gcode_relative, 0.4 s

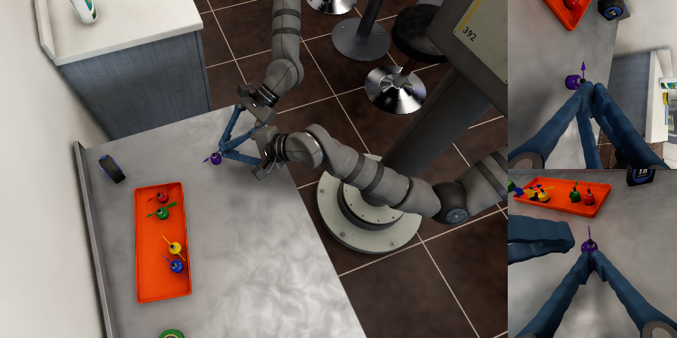R 677 -177 57, 81 20 -55, 24 -97 0, 0. L 689 -141 100, 59 -59 -54, 1 -67 74, 0. Camera 828 273 884, -21 -38 -90, -89 45 1

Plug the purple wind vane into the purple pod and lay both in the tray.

T1 G91 G1 X7.8 Y5.6 Z14.5 A0.0 B0.0 C-0.2 S0.0
T2 G91 G1 X-13.6 Y23.7 Z51.1 A2.3 B-1.4 C0.0 S22.0
